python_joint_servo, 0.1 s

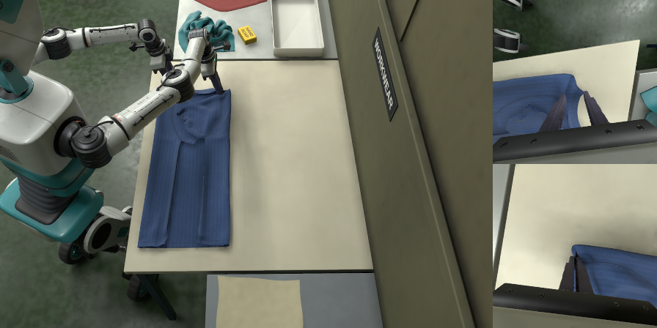R joints 87 18 -109 42 -91 78 89, 635 -281 16, 4 -23 -97, -89 -45 7, 5. L joints 79 -12 -83 39 81 -76 -13, 567 -115 41, 6 -22 -97, 89 46 -4, 44. Torso joints 340. Base. Camera -327 -889 1310, 46 24 -85, 45 -89 0
right.servo_j([1.518, 0.308, -1.903, 0.737, -1.581, 1.364, 1.555])
right.gripper.move(0.005)
left.servo_j([1.379, -0.207, -1.443, 0.675, 1.417, -1.320, -0.228])
left.gripper.move(0.044)
torso.move(0.340)
base.move(0.000, 0.000, 0.000)

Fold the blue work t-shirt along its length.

right.servo_j([1.509, 0.306, -1.903, 0.727, -1.579, 1.356, 1.548])
right.gripper.move(0.003)
left.servo_j([1.381, -0.207, -1.444, 0.671, 1.414, -1.319, -0.231])
